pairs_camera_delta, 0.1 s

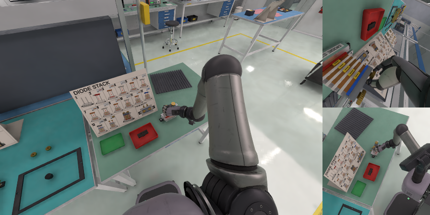R 32 -1 696, -32 -41 86, -94 26 -22, 13, tips 13 21 105, 13 57 106, 6 37 62, -9 33 55. Base. Head -18 52. Camera 672, 0 -61 -79

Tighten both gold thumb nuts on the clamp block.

position x=+0 y=+0 z=+0 grip=-13 thumb thumb_x=+0 thumb_y=+9 thumb_z=-2 index index_x=+1 index_y=-9 index_z=-2 middle middle_x=+0 middle_y=+0 middle_z=-1 ring ring_x=+0 ring_y=+0 ring_z=+0 | base forward=+0 left=+0 turn_left=+0.0 | head pan=+0.0 tilt=-0.2
